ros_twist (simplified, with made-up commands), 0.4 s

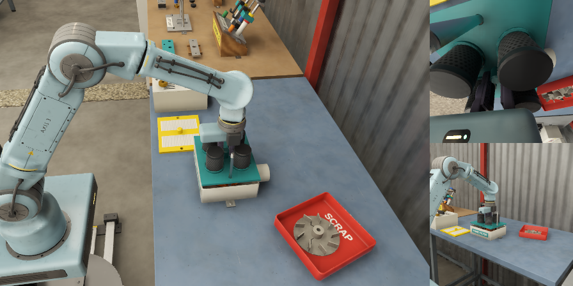R 589 41 96, -1 1 -100, 100 1 -1, 17. Base. Camera 437 -581 715, 13 72 -68, 99 -15 3

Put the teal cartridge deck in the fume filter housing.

twist: {linear: {x: 0.001, y: 0.000, z: -0.039}, angular: {x: 0.00, y: 0.00, z: 0.00}}
gripper: {position: 0.000}
cmd_vel: {linear: {x: 0.000, y: 0.000}, angular: {z: 0.000}}
